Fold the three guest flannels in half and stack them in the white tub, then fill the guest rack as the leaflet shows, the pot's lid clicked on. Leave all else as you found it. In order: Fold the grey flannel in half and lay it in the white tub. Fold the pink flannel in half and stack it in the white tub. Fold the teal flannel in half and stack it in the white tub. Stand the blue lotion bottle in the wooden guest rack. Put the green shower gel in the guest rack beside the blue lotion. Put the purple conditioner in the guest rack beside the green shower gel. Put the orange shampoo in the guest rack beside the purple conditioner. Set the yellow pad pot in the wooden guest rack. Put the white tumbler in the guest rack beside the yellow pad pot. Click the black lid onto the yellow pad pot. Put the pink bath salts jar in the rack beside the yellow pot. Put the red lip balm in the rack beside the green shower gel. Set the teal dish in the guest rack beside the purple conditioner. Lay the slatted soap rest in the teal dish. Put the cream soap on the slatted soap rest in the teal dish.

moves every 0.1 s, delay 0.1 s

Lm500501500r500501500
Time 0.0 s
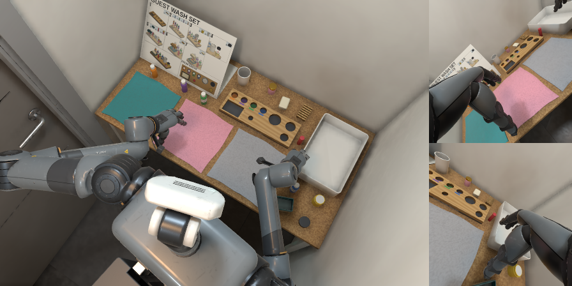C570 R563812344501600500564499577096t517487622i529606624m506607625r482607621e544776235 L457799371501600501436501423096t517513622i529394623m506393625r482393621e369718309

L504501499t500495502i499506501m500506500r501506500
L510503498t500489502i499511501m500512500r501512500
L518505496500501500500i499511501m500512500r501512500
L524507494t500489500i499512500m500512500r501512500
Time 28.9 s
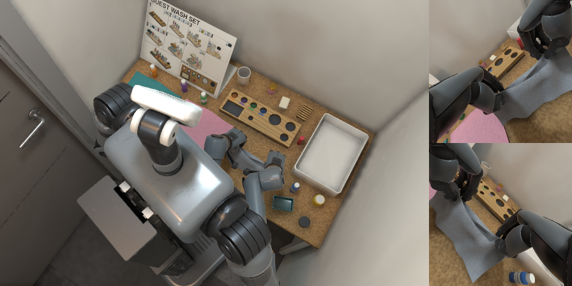C570 R549828349500600500536500593002t519543620i525562625m506561626r487554621e532768238 L517828369500600500434500425003t518454619i525434625m506433624r486438622e410773350

R499482502 L499482502
R499482502 L499482502m500508498
R500482503 L499482503
R500482503 L499482503
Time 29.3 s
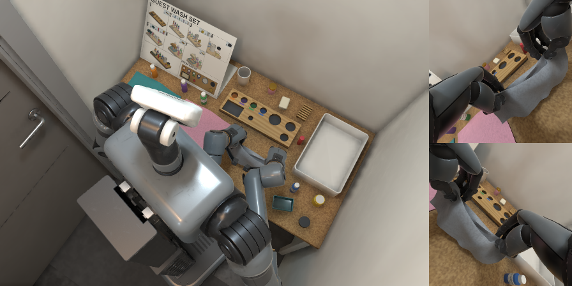C570 R549821350500600500536500593002t519543620i525562625m506561626r487554621e533767237 L517821369500600500434500425003t518454619i525434625m506433624r486438622e410773350

R500483502 L499483503r500503499
R500485502 L500485502
R500488501 L500487501
R500491501 L500490501
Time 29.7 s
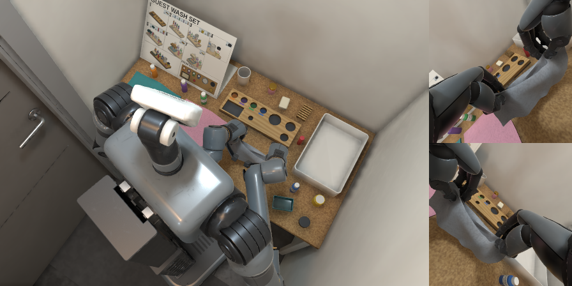C570 R548814351500600500536500593002t519543620i525562625m506561626r487554621e535767238 L516814370500600500434500425003t518454619i525435625m506434624r486439622e410773350

R500494500 L499494501
L499497501
R500499500
hold
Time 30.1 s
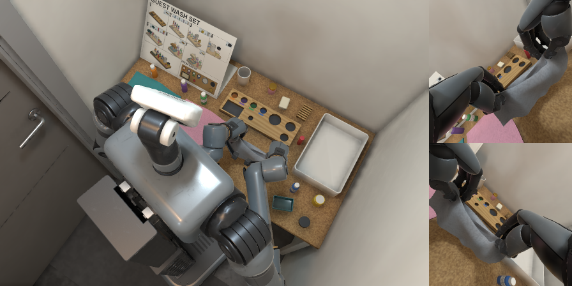C570 R548811351500600500536500593002t519543620i525562625m506561626r487554621e535767238 L516811371500600500434500425003t518454619i525434625m506434624r486439622e410773349

hold
hold
hold
L500500500
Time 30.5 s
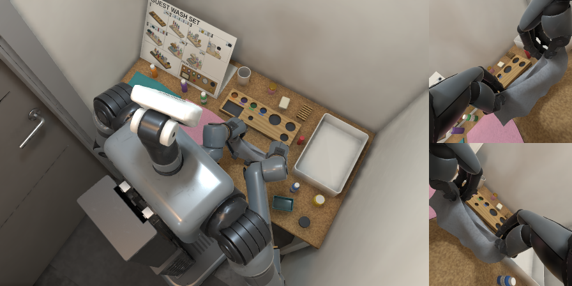C570 R548811351500600500536500593002t519543620i525562625m506561626r487554621e535767238 L516811371500600500434500425003t518454619i525434625m506434624r486439622e410773350

hold
hold
hold
R498499502500502500500 L500499503500501500500e499499507
